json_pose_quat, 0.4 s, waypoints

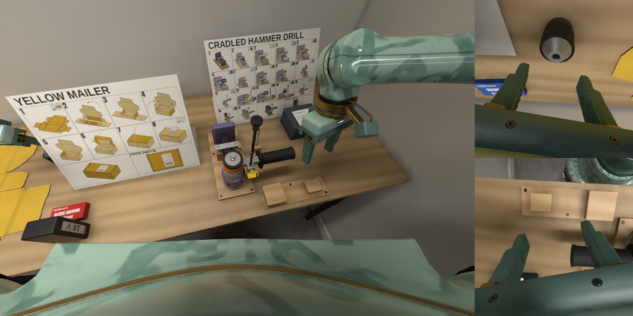R 346 -206 191, -21 -11 -97, -47 88 0, 65. L 451 653 97, 38 -3 -93, 5 100 -1, 60. Base. Camera 115 -1 554, 51 -1 -86, -1 -100 0
{"right": {"position": [0.346, -0.206, 0.191], "rotation": [0.114, 0.241, -0.963, 0.028], "gripper": 0.065}, "left": {"position": [0.451, 0.653, 0.097], "rotation": [0.192, 0.024, 0.981, -0.009], "gripper": 0.060}, "base": [0.000, 0.000, 0.000]}

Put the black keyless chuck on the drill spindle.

{"right": {"rotation": [0.114, 0.241, -0.964, 0.028]}, "left": {"position": [0.451, 0.652, 0.030]}}
